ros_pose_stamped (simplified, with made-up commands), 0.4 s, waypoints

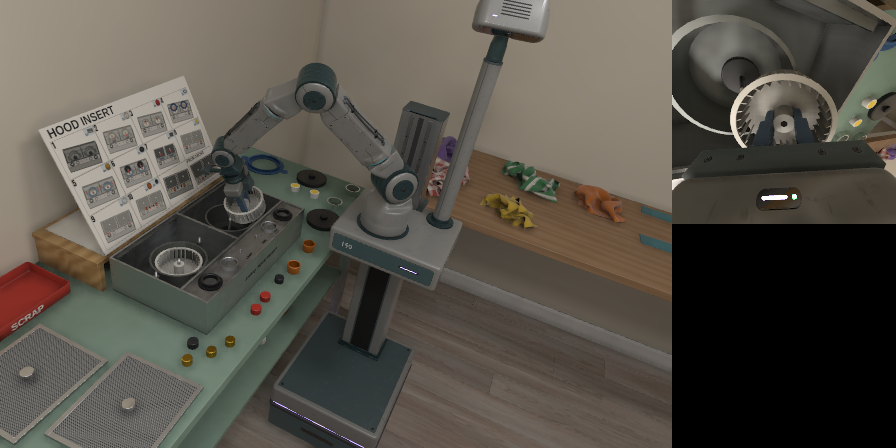R 179 -422 942, -35 13 -93, -90 -33 30, 25. Base. Camera 1362 277 1834, -79 -26 -56, -41 90 16
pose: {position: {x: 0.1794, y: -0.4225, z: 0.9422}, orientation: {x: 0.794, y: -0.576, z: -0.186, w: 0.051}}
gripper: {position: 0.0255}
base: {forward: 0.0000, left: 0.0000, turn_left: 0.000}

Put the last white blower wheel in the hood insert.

pose: {position: {x: 0.1849, y: -0.4241, z: 0.9606}, orientation: {x: 0.802, y: -0.582, z: -0.127, w: 0.034}}
gripper: {position: 0.0000}
base: {forward: 0.0002, left: 0.0000, turn_left: 0.000}
